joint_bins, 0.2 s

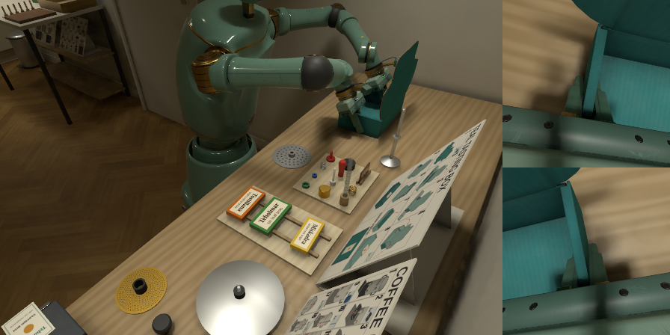R joints 120 7 -113 101 -143 95 -92, 586 -18 19, 49 -15 -86, -28 -96 1, 9. L joints 110 46 -102 105 78 -69 71, 659 196 20, 51 -11 -86, -29 -96 -5, 11. Torso joints 116. Base. Camera 625 -1056 666, -32 70 -63, 93 37 -6

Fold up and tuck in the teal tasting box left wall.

128 129 128 129 127 128 129 114 128 128 128 128 128 128 128 16 128 128 128 128
